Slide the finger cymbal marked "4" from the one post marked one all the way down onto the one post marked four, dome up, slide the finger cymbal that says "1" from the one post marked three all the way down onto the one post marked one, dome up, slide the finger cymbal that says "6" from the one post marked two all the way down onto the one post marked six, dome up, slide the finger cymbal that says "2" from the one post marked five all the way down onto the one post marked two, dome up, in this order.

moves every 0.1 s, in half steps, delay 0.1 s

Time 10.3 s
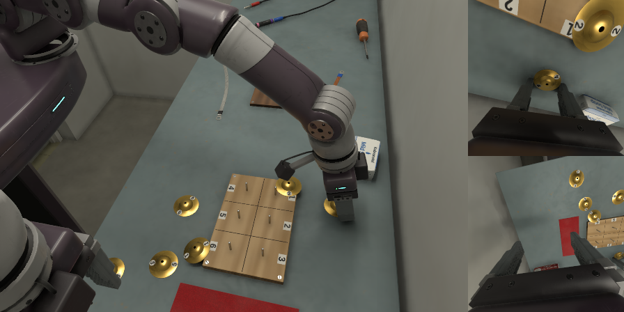C547 R453586271500600500525500597094e408481293 L541635339524597497509500600050e470549366

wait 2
L499486502
L499470502
L499454502
L495450502
L485450505
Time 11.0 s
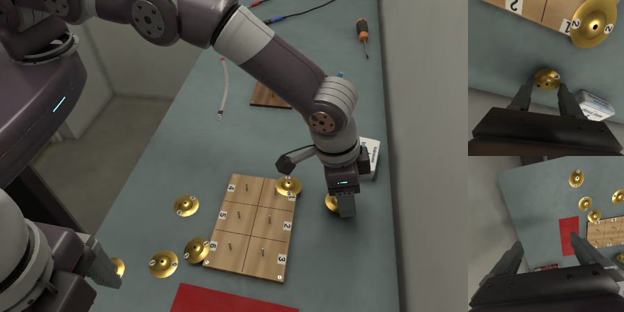C547 R453586271500600500525500597094e408481293 L541628339525597497509500600050e470541367

L469454507
L441464513
L415474520
L397484526
L393492527
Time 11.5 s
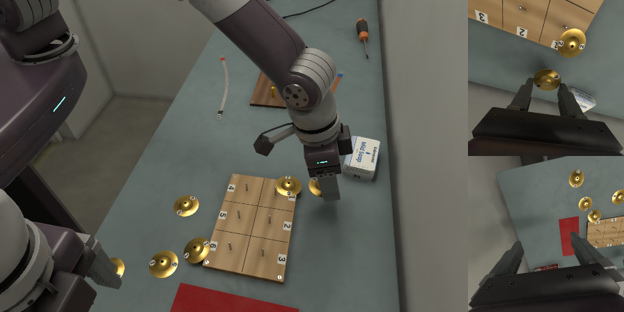C547 R453586271500600500525500597094e408481293 L528620342525597497509501600050e462519368

L393500527
L397506526
L412512521
L429516517
L450520513
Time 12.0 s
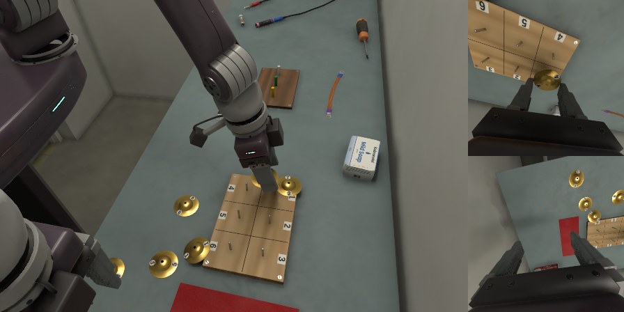C547 R453586271500600500525500597094e408481293 L503621348525597497509500600050e453508369

L467520508
L483520504
Re500502500 L492516503e509510493
hold
L499502502
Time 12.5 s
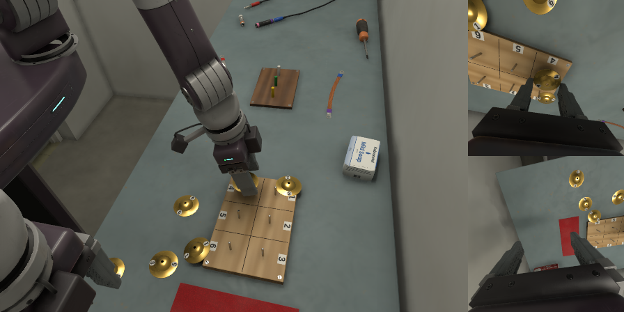C547 R453586271500600500525500597094e408481293 L497626349524597498509500600050e453510368

hold
hold
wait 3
L498500499
L501502498
L500504500
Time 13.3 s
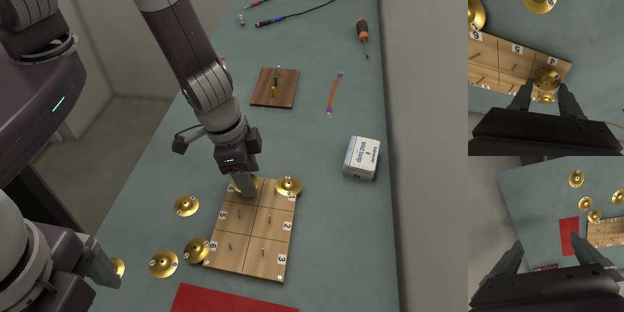C547 R453586271500600500525500597094e408481293 L497626349524597498509500600050e453510367

hold
L499502502
L499504502
L497504501
L497504501
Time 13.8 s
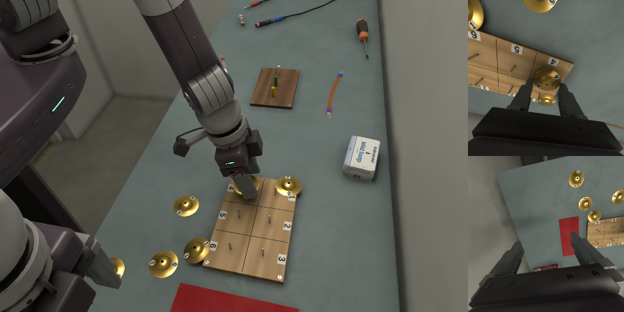C547 R453586271500600500525500597094e408481293 L497628349524597498509500600050e454512367

L497506501
L499510502
L499512502
L497512501
L497508501
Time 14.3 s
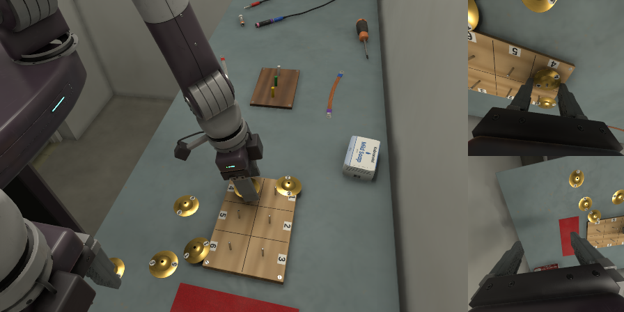C547 R453586271500600500525500597094e408481293 L497630349524597498509500600050e454514367

L497504501
L499502502
hold
hold
L497498501
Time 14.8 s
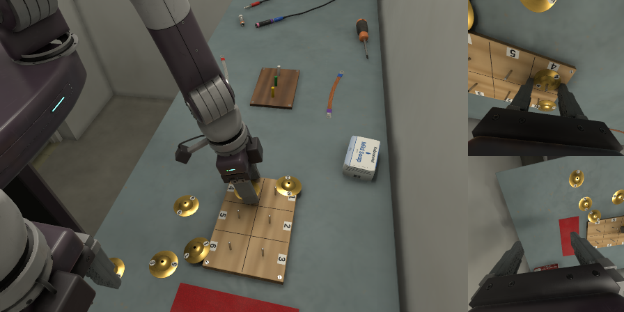C547 R453586271500600500525500597094e408481293 L497632349524597497509500600050e455515367

L497498501500500500510
L497498501500500500506
hold
hold
hold
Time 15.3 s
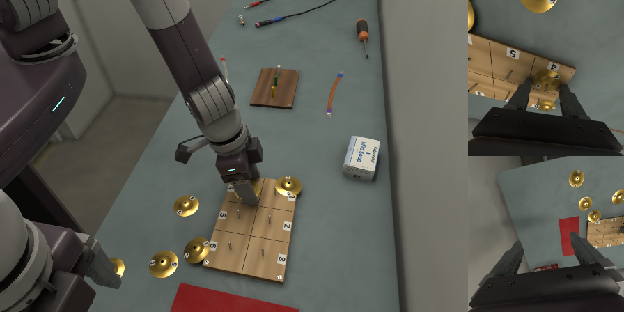C547 R453586271500600500525500597094e408481293 L497632349524597498509500600056e455515367

hold
L499484502
L499468502500498500504
L506456502500496504500
L516458504500492511500
L545468507500488515500
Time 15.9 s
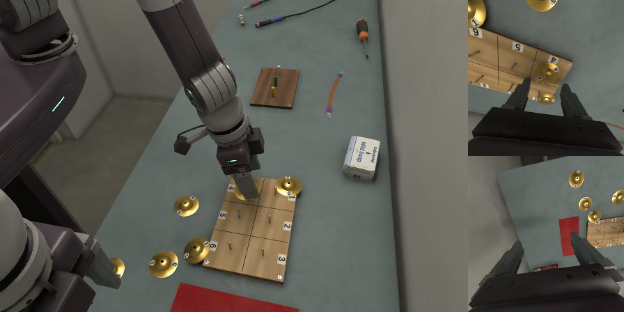C547 R453586271500600500525500597094e408481293 L499624349521598498506500600060e455509368

L566482507501484520500
L571498506498484523500
L562510505498484523500
L541520505498486516500
L516526502498490510500
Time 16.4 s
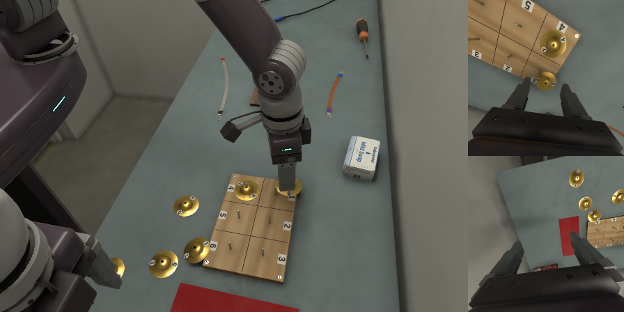C547 R453586271500600500525500597094e408481293 L515624350503600499492501600060e466520371

L504524501
L499516502499498502500
L499508502
hold
hold
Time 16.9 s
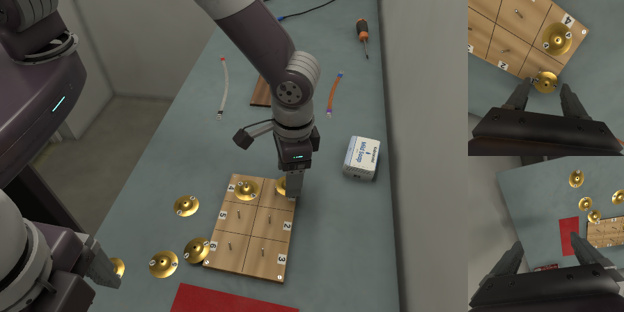C547 R453586271500600500525500597094e408481293 L516628351500600498490501599060e468525371

hold
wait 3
L497508501
L496516500501500498500
L497516501
L497512501
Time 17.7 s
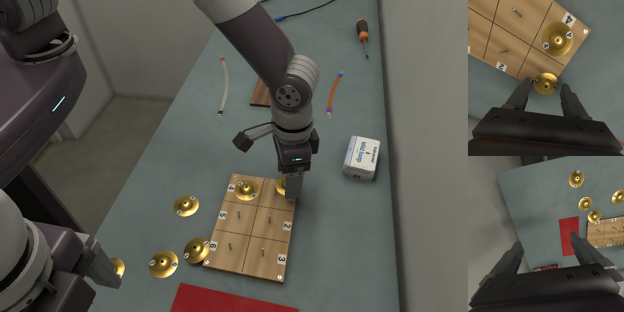C547 R453586271500600500525500597094e408481293 L515631350500600499490501599060e468527371

L497508501
L497506501
L497504501
hold
hold
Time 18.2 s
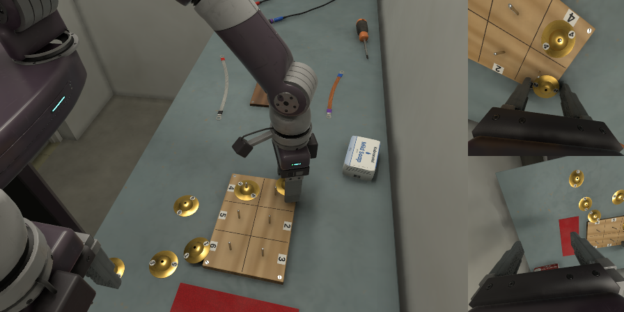C547 R453586271500600500525500597094e408481293 L515633350501600499490501599060e468528370

L497502503500500500495
hold
L497502503500500500495
hold
L499502504500500500495
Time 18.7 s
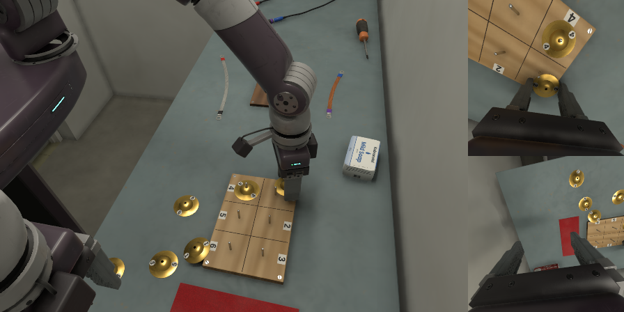C547 R453586271500600500525500597094e408481293 L515633350501600498490502599051e468528371

hold
hold
hold
L497502501502500501504
L497500501
hold
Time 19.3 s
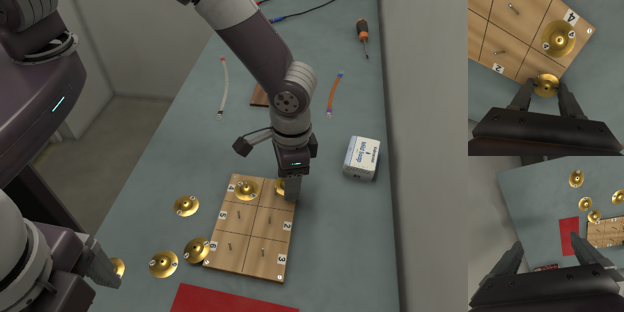C547 R453586271500600500525500597094e408481293 L515633351501600498489502599050e468528371

hold
L497486501
L497472503
L499458504500502500500
L497454507500506500500
L492458531500514500500
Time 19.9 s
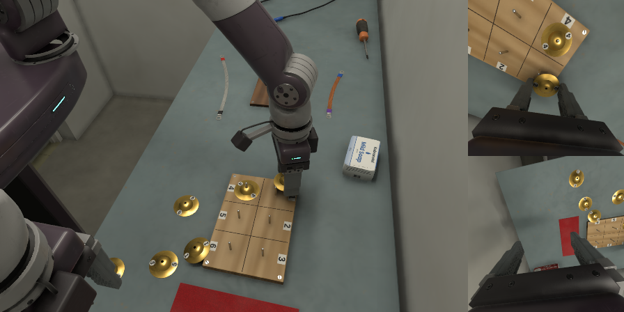C547 R453586271500600500525500597094e408481293 L515627351501600498491502600050e467522372

L484470556502520501500
L480490578502522501500
L479510580502520501500
L484532556502516501500
L492548527502510501500
